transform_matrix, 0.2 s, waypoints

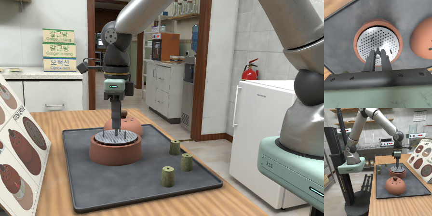R 487 -226 95, 0 0 -100, -33 -95 0, 13. Camera 631 460 298, -36 -91 -22, -93 36 5
matrix: 0.946 -0.325 -0.004 0.487 -0.325 -0.946 0.000 -0.226 -0.004 0.002 -1.000 0.095; gripper: 0.013

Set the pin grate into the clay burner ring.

matrix: 0.946 -0.325 -0.004 0.487 -0.325 -0.946 0.000 -0.226 -0.004 0.001 -1.000 0.083; gripper: 0.000
